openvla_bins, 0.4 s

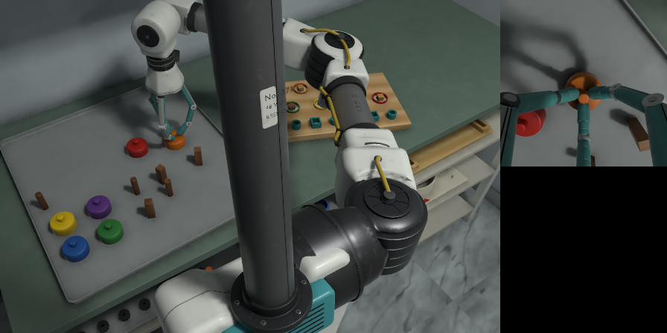R -187 -82 1151, 0 67 74, 76 48 -44, 11, tips 0 -13 200, 11 6 200, -9 5 200. Base. Camera 836, 0 -67 -74

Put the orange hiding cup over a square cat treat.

137 110 116 128 128 128 0 128 131 127 124 126 127 131 126 127 128 128 128
